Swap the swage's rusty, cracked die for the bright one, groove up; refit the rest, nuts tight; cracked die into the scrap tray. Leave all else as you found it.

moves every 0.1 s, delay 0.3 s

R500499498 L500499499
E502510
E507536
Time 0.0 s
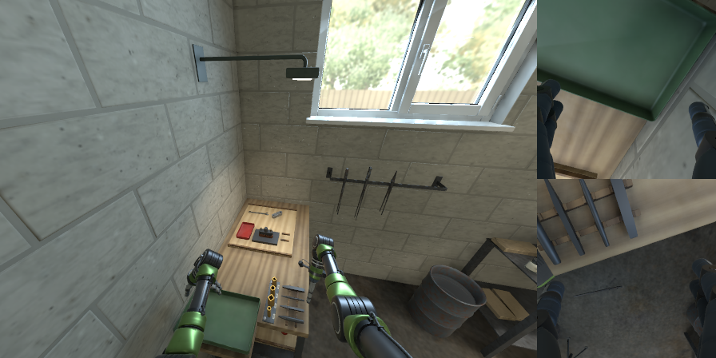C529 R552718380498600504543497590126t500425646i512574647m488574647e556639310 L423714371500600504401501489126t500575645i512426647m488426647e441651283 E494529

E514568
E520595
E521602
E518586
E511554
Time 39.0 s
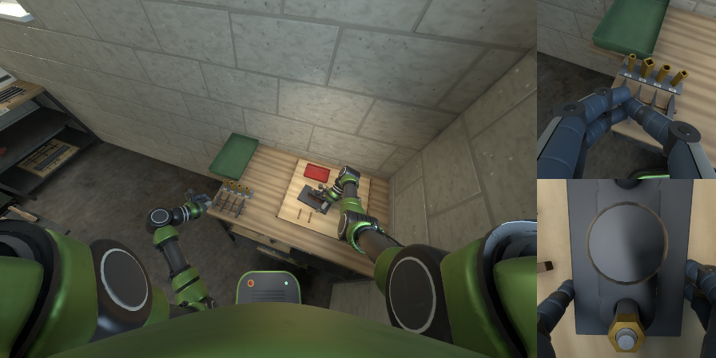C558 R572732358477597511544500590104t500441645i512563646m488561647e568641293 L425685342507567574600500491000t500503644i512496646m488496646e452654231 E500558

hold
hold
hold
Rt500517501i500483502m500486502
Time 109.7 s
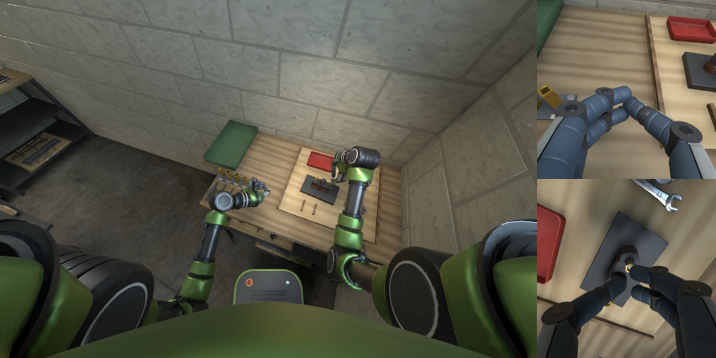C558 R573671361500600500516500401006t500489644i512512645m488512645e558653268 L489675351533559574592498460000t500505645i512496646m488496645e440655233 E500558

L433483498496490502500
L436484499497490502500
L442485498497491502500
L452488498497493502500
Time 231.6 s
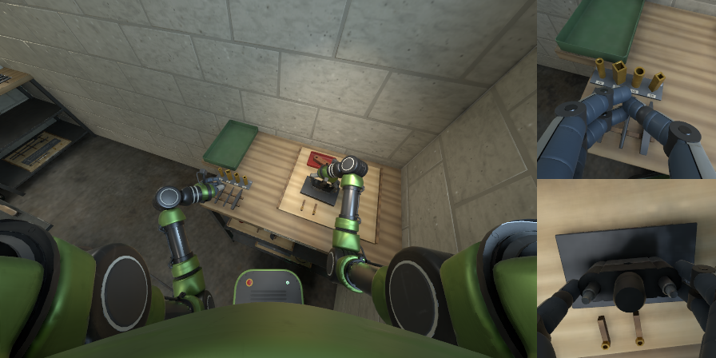C558 R564690362506599511590499457093t500446645i512556647m488555647e557653266 L443664350514566574598500482000t500505645i512496646m488496646e446655236 E500558

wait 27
R499500499t500532497i500474499m500474499
Rt500515501i500488501m500488501
Rt500499500i500501500m500501500
Rt500498500i500501500m500501500
R500500498500500500500t500497500i500502500m500502500
Rt500497500i500503500m500503500
Rt500491500i500507500m500507500
Rt500493500i500505500m500505500
Ri500502500m500502500
Rt500499500
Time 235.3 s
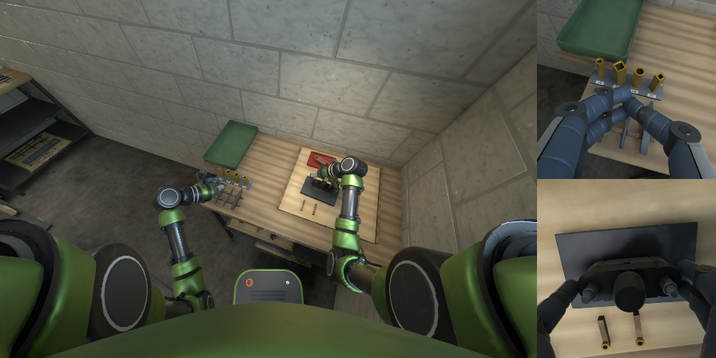C558 R564690362506599511590499457101t500442645i512560647m488560647e558653266 L443664350514566574598500482000t500505645i512496646m488496646e446655236 E500558

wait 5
R500492499
R500482499
R500471500
R500466499
R500471499
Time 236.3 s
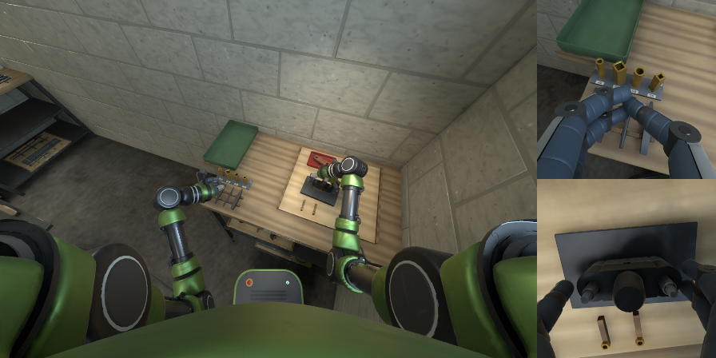C558 R564690362506599511590499457111t500436645i512563647m488563647e558653266 L443664350514566574598500482000t500505645i512496646m488496646e446655236 E500558

hold
hold
R500497499
hold
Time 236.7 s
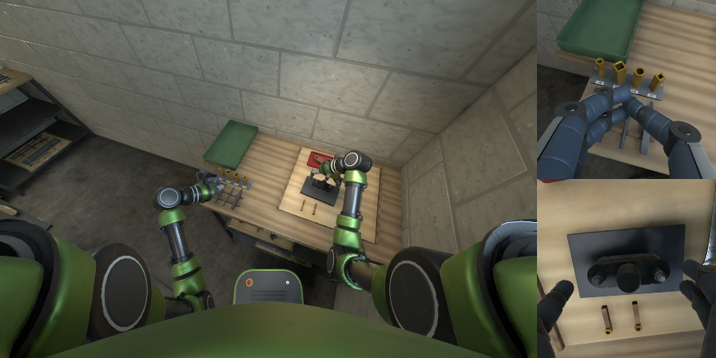C558 R564681362506599511590499457111t500436645i512563647m488563647e558653268 L443664350514566574598500482000t500505645i512496646m488496646e446655236 E500558

hold
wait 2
R492497492499504501500t500509500i500492500m500492500
R483496484499509501500t500513500i500488500m500488500
R473497473497515502500t500513500i500488500m500488500
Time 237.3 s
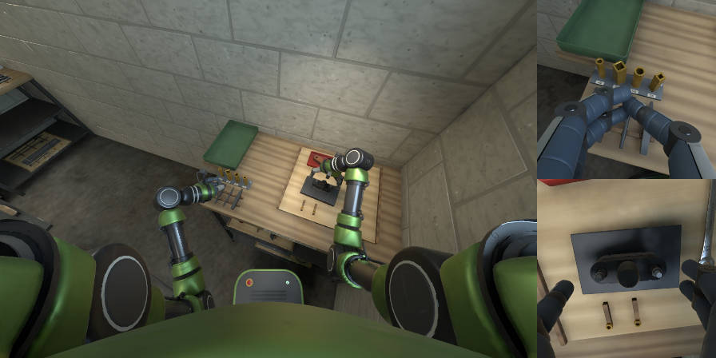C558 R564679362506599511590499457111t500436645i512563647m488563647e558653269 L443664350514566574598500482000t500505645i512496646m488496646e446655236 E500558

R466499466497520503500t500513500i500488500m500488500
R462503461496523504500t500513500i500488500m500488500
R460508459496524505500t500512500i500488500m500488500
R460516460496524504500t500512500i500488500m500488500
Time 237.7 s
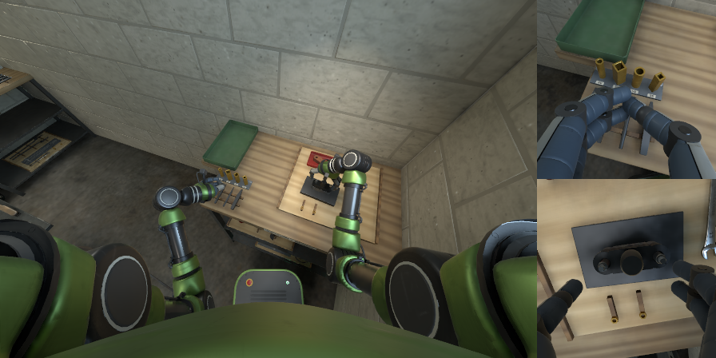C558 R560678358506599509587500451089t500447645i512553647m488553647e557653265 L443664350514566574598500482000t500505645i512496646m488496646e446655236 E500558

R462523462496523504500t500512500i500488500m500488500
R468528468497519503500t500512500i500488500m500488500
R476528475498514503500t500512500i500488500m500488500
R486520484499508502500t500512500i500488500m500488500
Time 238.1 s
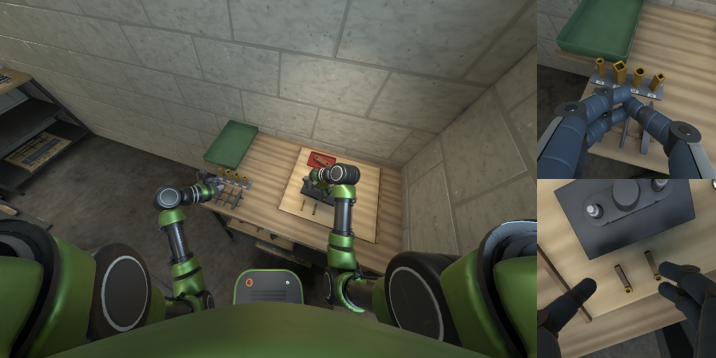C558 R548681346503600504572500431060t500462645i512539647m488539647e553655252 L443664351514566574598500482000t500505645i512496646m488496646e446655236 E500558

R493511492t500511500i500488500m500488500
R498504497t500503499i500497499m500497499
Rt500513496i500490497m500490497
Rt500502500i500498500m500498500
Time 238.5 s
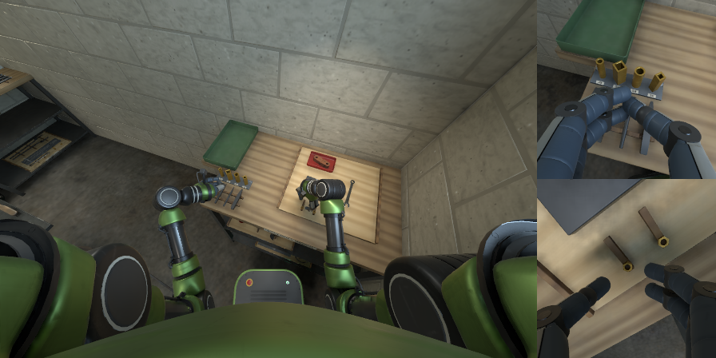C558 R539689338500600500558500419031t500476645i512525647m488525647e553655240 L443664351514566574598500482000t500505645i512496646m488496646e446655236 E500558

Rt500511497i500491498m500491498
Rt500497502i500500501m500500501
Rt500505498i500496499m500495499
Rt500495502i500502501m500502501
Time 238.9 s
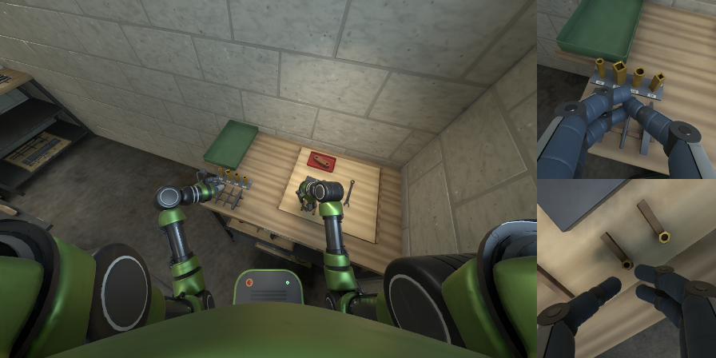C558 R539690337500600500558500418012t500487643i512516645m488515645e553655239 L443664351514566574598500482000t500505645i512496646m488496646e446655236 E500558

Rm500502501
Rt500495502i500502501
Ri500501501
R500505500500501500500
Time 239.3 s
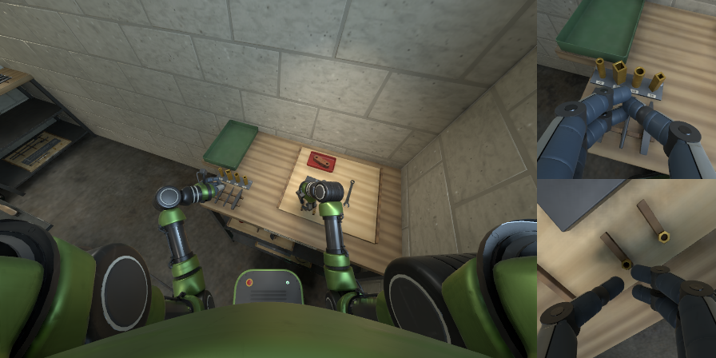C558 R539690337500600500558500418009t500488644i512513645m488513646e553655239 L443664351514566574598500482000t500505645i512496646m488496646e446655236 E500558

R501515501500502500500
R501524502500503500500
R501528501
R501525501
R500519499
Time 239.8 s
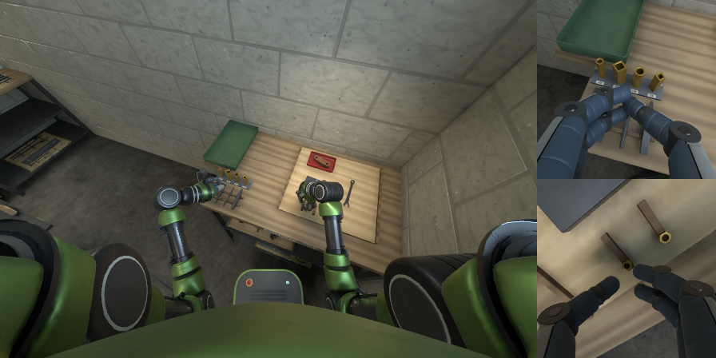C558 R539691337500600500557500418014t500484645i512515647m488515646e553655239 L443664351514566574598500482000t500505645i512496646m488496646e446655236 E500558

R500513499
hold
hold
hold
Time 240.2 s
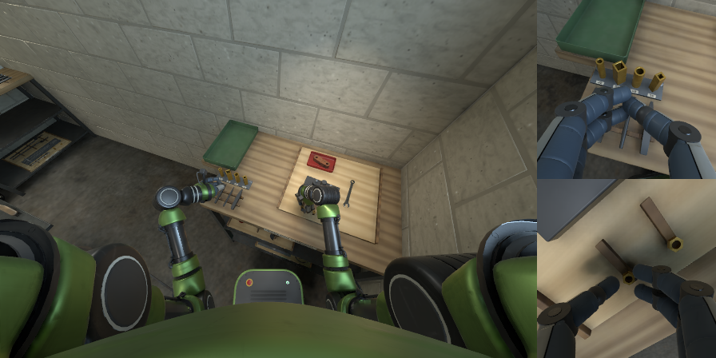C558 R539700338500600500555500417014t500484645i512515647m488515646e553655238 L443664351514566574598500482000t500505645i512496646m488496646e446655236 E500558

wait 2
Rt500501500i500499500
Rt500505500i500495500m500496500
hold
Rt500505500i500495500m500495500
Rt500505500i500495500m500495500
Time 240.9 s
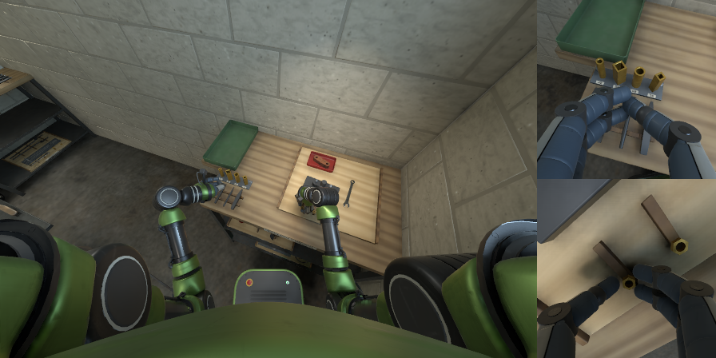C558 R539702338500600500555500417014t500484645i512515647m488515646e553655238 L443664351514566574598500482000t500505645i512496646m488496646e446655236 E500558

Rt500503500i500495500m500499500
Rt500499500i500494500
Rt500503498i500497498m500496498
Rt500507497i500496498m500493498
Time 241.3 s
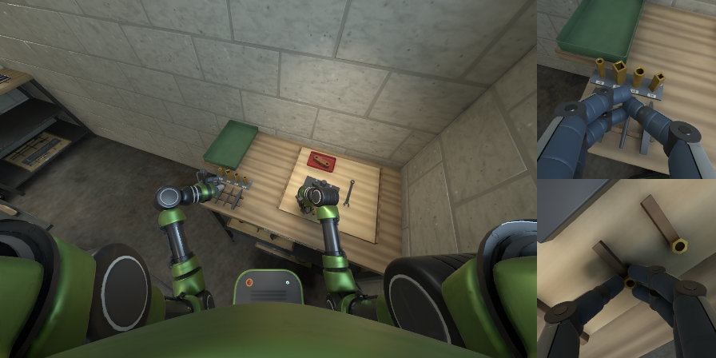C558 R539701338500600500555500417005t500489646i512510647m488512647e553655238 L443664351514566574598500482000t500505645i512496646m488496646e446655236 E500558

Rt500509496m500492497
Ri500496498
Rm500491497
Rt500506498i500495497
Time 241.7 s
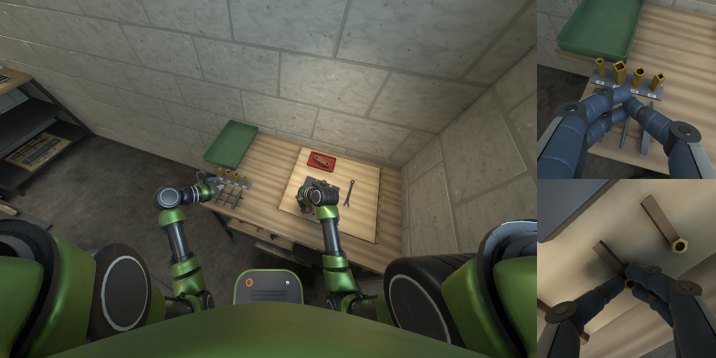C558 R539701338500600500555500417003t500490645i512508647m488512647e553655238 L443664351514566574598500482000t500505645i512496646m488496646e446655236 E500558

Rt500505498
hold
hold
hold
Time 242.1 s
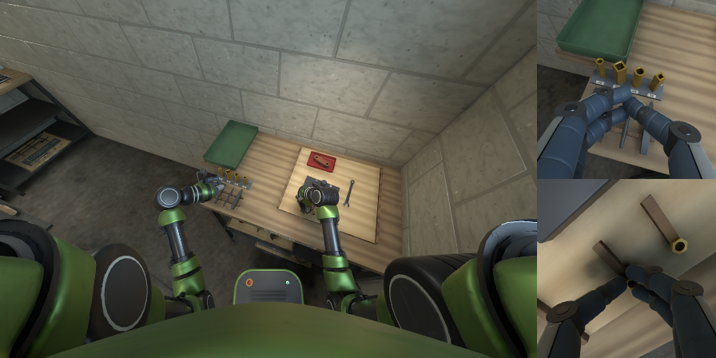C558 R539701338500600500555500417001t500492644i512508647m488512647e553655238 L443664351514566574598500482000t500505645i512496646m488496646e446655236 E500558

R500497499
R500493499
R500486500
R501478501
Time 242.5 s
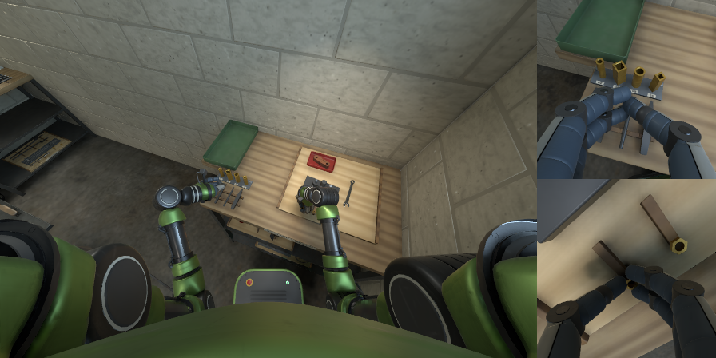C558 R539701338500600500555500417001t500492645i512508646m488512647e553655238 L443664351514566574598500482000t500505645i512496646m488496646e446655236 E500558

R505472507500496500500t500505498i500496499m500493497
R512468517500490500500t500504499i500498500m500495498
R519466528500484500500i500497499
R524465537500480500500
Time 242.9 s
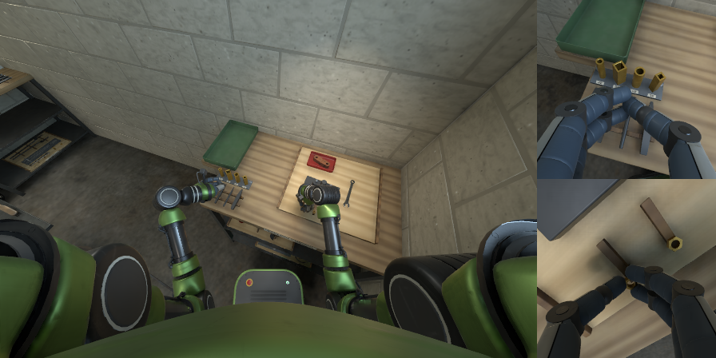C558 R539697338500600500555500417001t500491645i512508646m488511647e553655238 L443664351514566574598500482000t500505645i512496646m488496646e446655236 E500558

R526465541500477500500
R527465542500477500500
R526465541500477500500
R525466539500478500500
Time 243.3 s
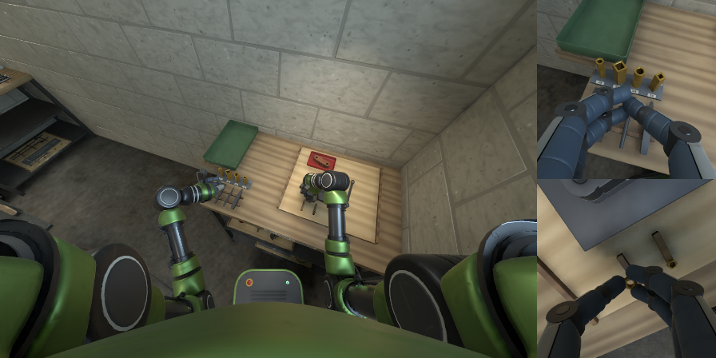C558 R544687347500600500568500427002t500491645i512508646m488511647e553656249 L443664351514566574598500482000t500505645i512496646m488496646e446655236 E500558

R522470534500481500500
R518476527500484500500
R512484518500490500500
R506491509500494500500
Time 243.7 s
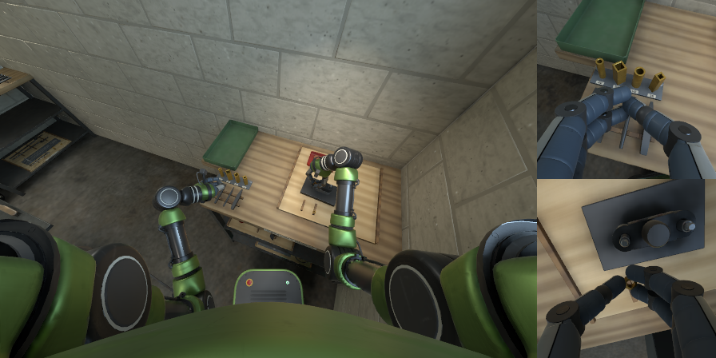C558 R552676360500600500584500446002t500491645i512508646m488511647e556653268 L443664350514566574598500482000t500505645i512496646m488496646e446655236 E500558

hold
hold
R500499499
hold
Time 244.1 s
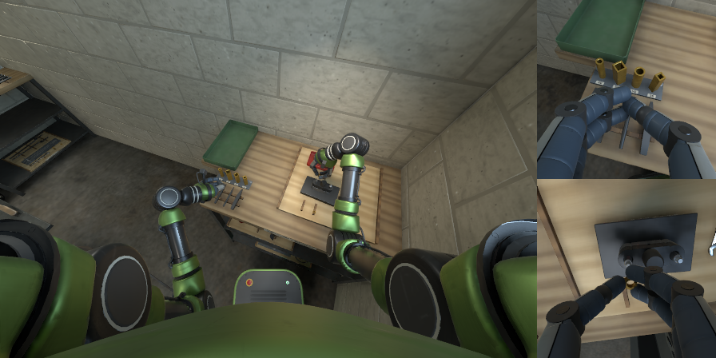C558 R556671366500600500590500456002t500491645i512508646m488511647e559649280 L443664350514566574598500482000t500505645i512496646m488496646e446655236 E500558

hold
hold
hold
hold
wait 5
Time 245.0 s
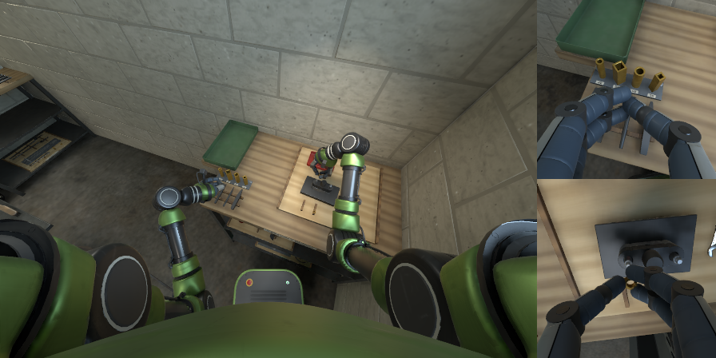C558 R556671366500600500590500456002t500491645i512508646m488511647e559649280 L443664350514566574598500482000t500505645i512496646m488496646e446655236 E500558

hold
hold
hold
Ri500498499m500494497
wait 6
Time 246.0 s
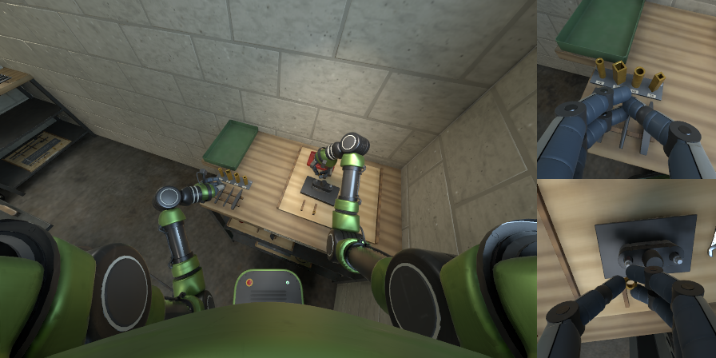C558 R556671366500600500590500456002t500491645i512508646m488511646e559649280 L443664350514566574598500482000t500505645i512496646m488496646e446655236 E500558

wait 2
Rt500506497i500497499m500495498
hold
R500503499m500494498
R499514499t500505498
R498524499
R498527499
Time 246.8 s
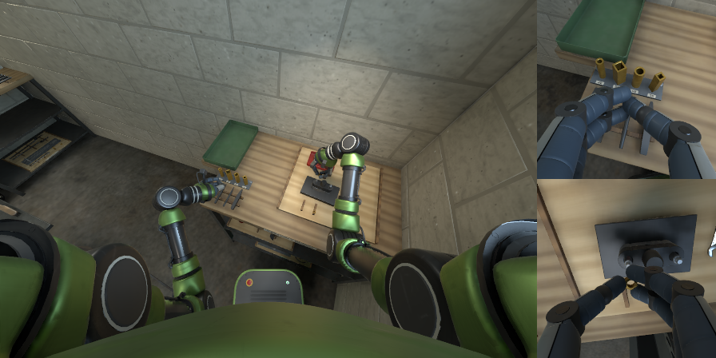C558 R556671366500600500590500456001t500491645i512508646m488511646e559649280 L443664350514566574598500482000t500505645i512496646m488496646e446655236 E500558

R499523500
R500516499
R500511499
R500508499
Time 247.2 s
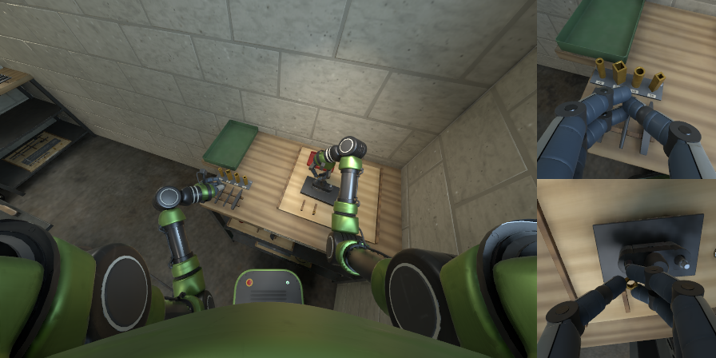C558 R556677366500600500590500456001t500491645i512508647m488511647e558650278 L443664350514566574598500482000t500505645i512496646m488496646e446655236 E500558

R500505499
hold
hold
hold
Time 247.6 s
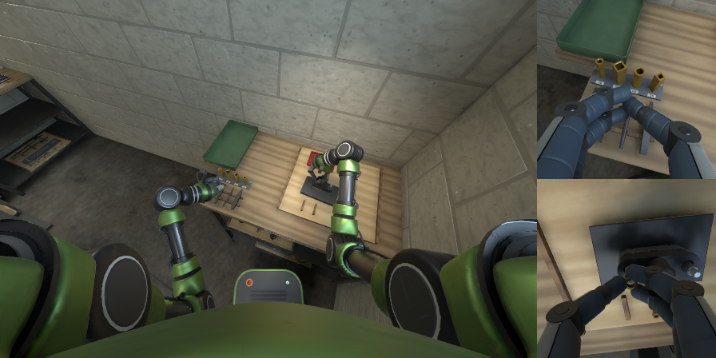C558 R556682366500600500590500456001t500491645i512508647m488511647e558650277 L443664350514566574598500482000t500505645i512496646m488496646e446655236 E500558

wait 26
Rt500502499i500498499m500498499
Rt500499500i500499500m500499500
Rt500499500i500502500m500502500
Rt500498500i500503500m500503500
Rt500497500i500505500m500504500
Rt500496500m500504500
Rt500497500i500504500
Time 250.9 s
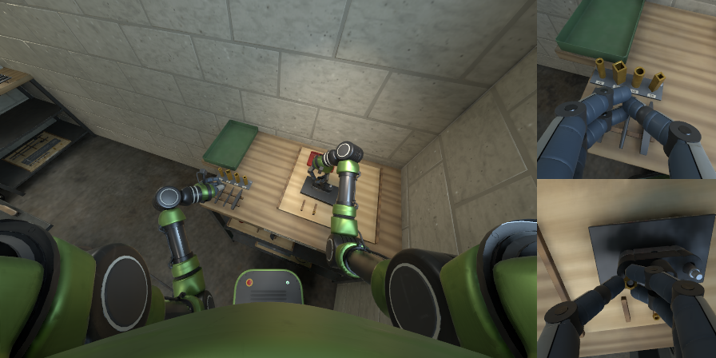C558 R556682366500600500590500456003t500489645i512509647m488511647e558650277 L443664350514566574598500482000t500505645i512496646m488496646e446655236 E500558

Ri500502500m500501500
Rt500499500i500502500m500499500
Rt500499500m500499500
R500496499t500499500
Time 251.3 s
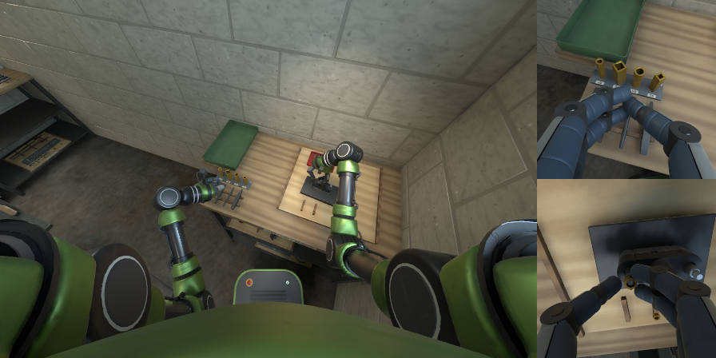C558 R556682366500600500590500456012t500486645i512514646m488516647e558650277 L443664350514566574598500482000t500505645i512496646m488496646e446655236 E500558

R500489499
R499481494500502500500
R499475485500505500500
R497478471500511500500
R496487457500517500500
R495498446500522500500
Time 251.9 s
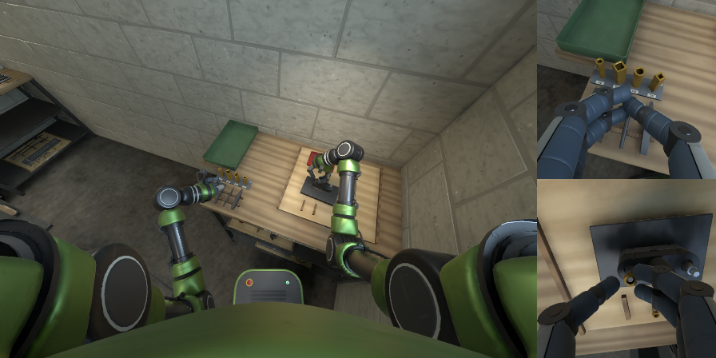C558 R556680366500600500590500456014t500484645i512515647m488515647e558650277 L443664350514566574598500482000t500505645i512496646m488496646e446655236 E500558

R495508441500524500500
R495518440500524500500
R495528443500523500500
R495535451500520500500
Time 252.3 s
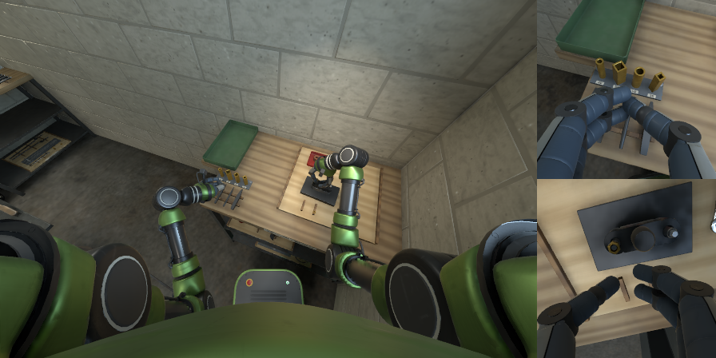C558 R555675355500600500582500443014t500484645i512515647m488515647e556653267 L443664350514566574598500482000t500505645i512496646m488496646e446655236 E500558

R497536462500516500500
R498530475500510500500
hold
R500509494
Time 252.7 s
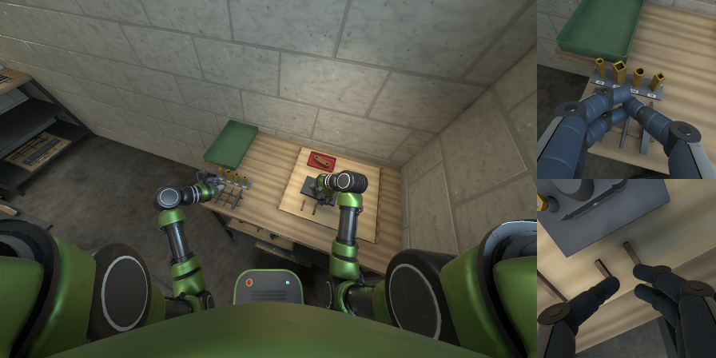C558 R553682338500600500565500424014t500484645i512515647m488515647e553656244 L443664351514566574598500482000t500505645i512496646m488496646e446655236 E500558

hold
hold
hold
hold
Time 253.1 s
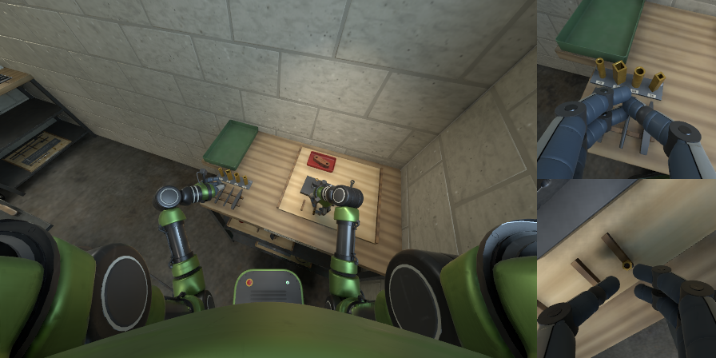C558 R553690332500600500558500419014t500484645i512515647m488515647e551655235 L443664351514566574598500482000t500505645i512496646m488496646e446655236 E500558

hold
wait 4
R500510500500503499500
R499520501500506499500
R499527501
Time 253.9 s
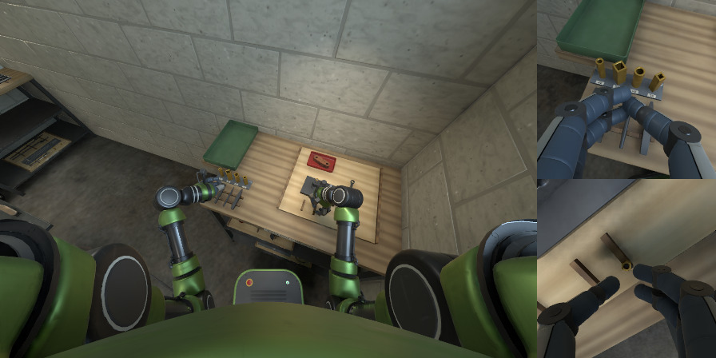C558 R553690332500600500558500419014t500484645i512515647m488515647e551655234 L443664351514566574598500482000t500505645i512496646m488496646e446655236 E500558

R500527501500504500500
R500522500
R500516499
R500509499
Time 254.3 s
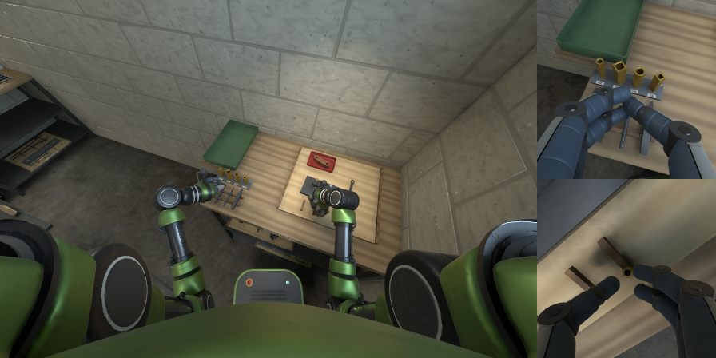C558 R553696332501600500554500416014t500484645i512515647m488515647e551655233 L443664351514566574598500482000t500505645i512496646m488496646e446655236 E500558

hold
hold
hold
hold
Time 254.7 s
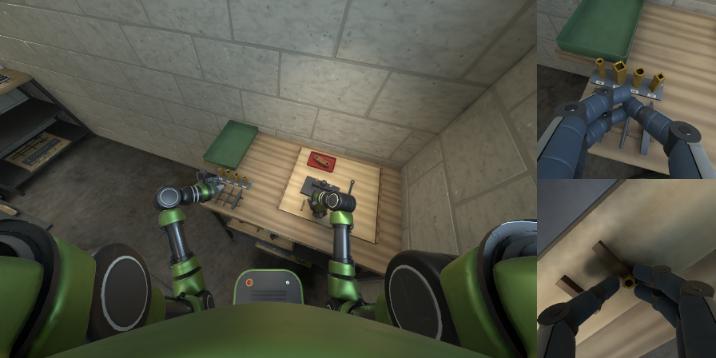C558 R553701333500600500553500415014t500484645i512515647m488515647e551655233 L443664351514566574598500482000t500505645i512496646m488496646e446655236 E500558

hold
Rt500504500i500496500m500496500
Ri500495500m500495500
Rt500505500i500495500m500495500
Rt500505500i500495500m500495500
Rt500505500i500495500m500497500
Rt500499500i500494500m500499499
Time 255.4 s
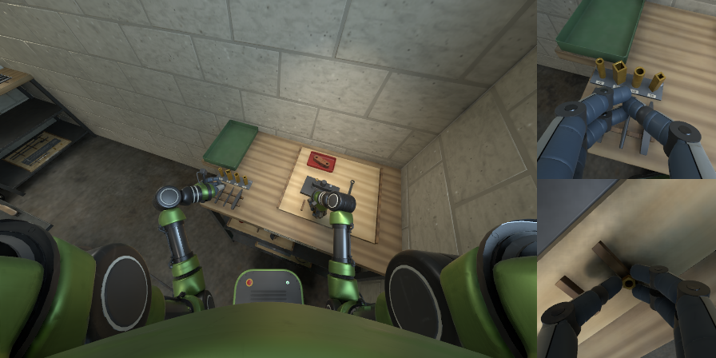C558 R553701333500600500554500416008t500488645i512512647m488512647e551655233 L443664351514566574598500482000t500505645i512496646m488496646e446655236 E500558

Rt500502499i500498499m500497499
Rt500505498i500497498m500494498
R500500499t500507497m500493498
Rt500507497i500496498
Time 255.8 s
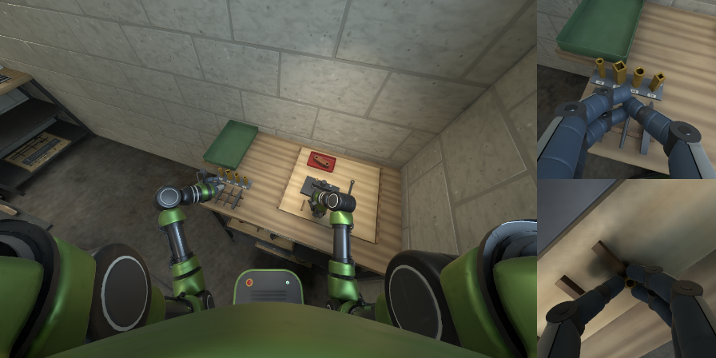C558 R553701333500600500554500416004t500489646i512508648m488512647e551655233 L443664351514566574598500482000t500505645i512496646m488496646e446655236 E500558

Ri500495498m500492497
hold
hold
hold
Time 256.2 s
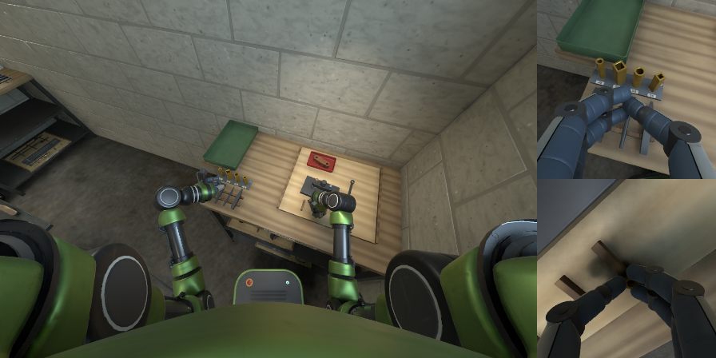C558 R553701332500600500553500416002t500491645i512509647m488511647e551655233 L443664351514566574598500482000t500505645i512496646m488496646e446655236 E500558

R500499500
R500495500
R500489500
R501480501
R504471505t500506498i500494498m500492497
R513465516500503500500t500505498i500495498m500494498
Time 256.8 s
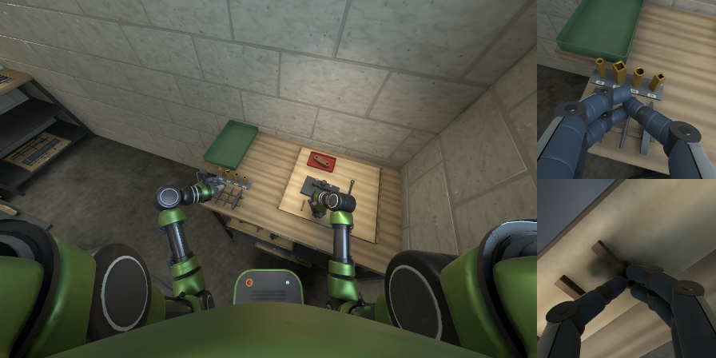C558 R553701332500600500554500416002t500491645i512509647m488511647e551655233 L443664351514566574598500482000t500505645i512496646m488496646e446655236 E500558

R523461530500505500500t500504499i500496498
R531460540500507500500m500495498
R535458546500507500500t500505498
R535459547500507500500
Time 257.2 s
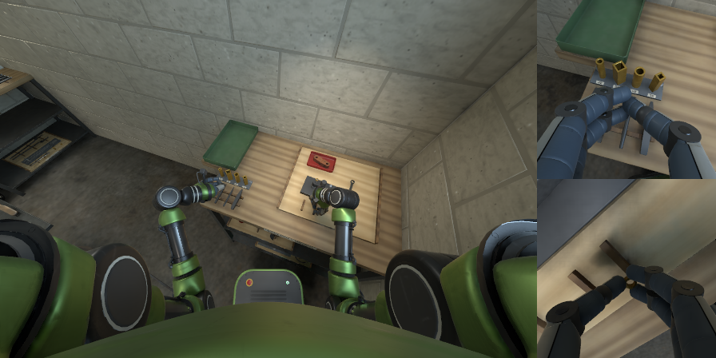C558 R554694334500600500553500415001t500491645i512508647m488510647e551655235 L443664351514566574598500482000t500505645i512496646m488496646e446655236 E500558

R534460545500507500500
R529465537500506499500
R523472529500505499500
R514483517
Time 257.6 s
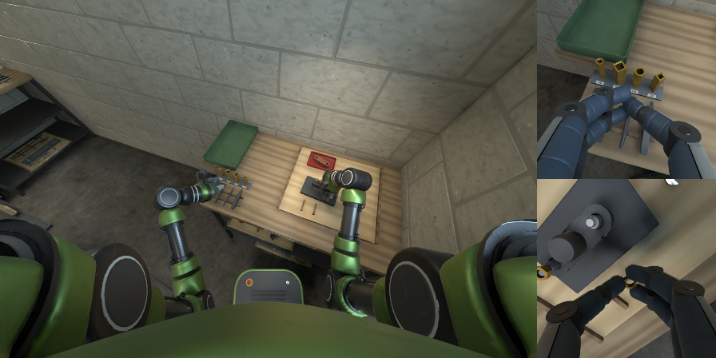C558 R564681348500600500547500412002t500491645i512508646m488510647e554655253 L443664351514566574598500482000t500505645i512496646m488496646e446655236 E500558

hold
R502497502
hold
hold
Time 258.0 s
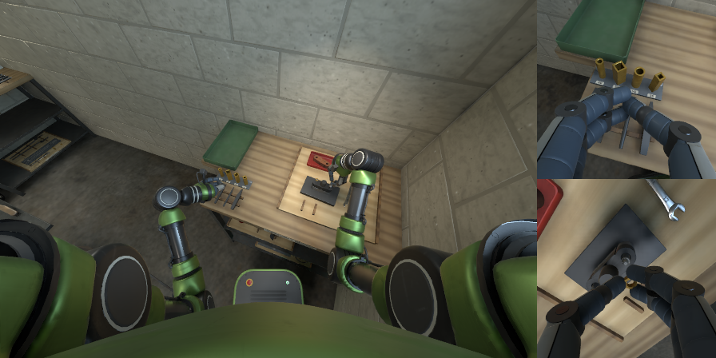C558 R572672358500600500542500409002t500491645i512508646m488510647e558653267 L443664350514566574598500482000t500505645i512496646m488496646e446655236 E500558

R500499499
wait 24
R499511499500500501500
R498522499
R499528499
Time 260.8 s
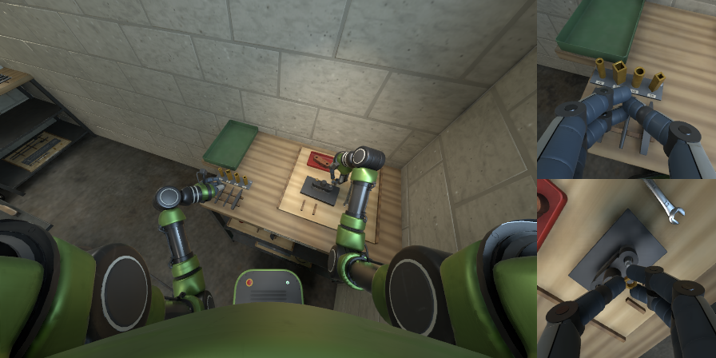C558 R572671359501600500541500409002t500491645i512508646m488510647e559653268 L443664350514566574598500482000t500505645i512496646m488496646e446655236 E500558

R499525500
R500518499
R500512499501500500500
R500508499
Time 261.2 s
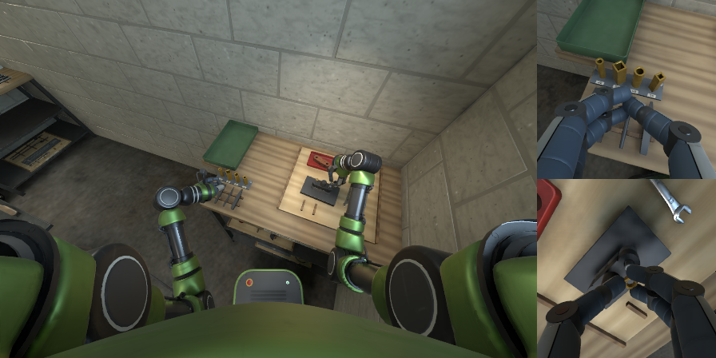C558 R572677359500600499541500409002t500491645i512508646m488510647e558653266 L443664350514566574598500482000t500505645i512496646m488496646e446655236 E500558

R500506499
hold
hold
hold
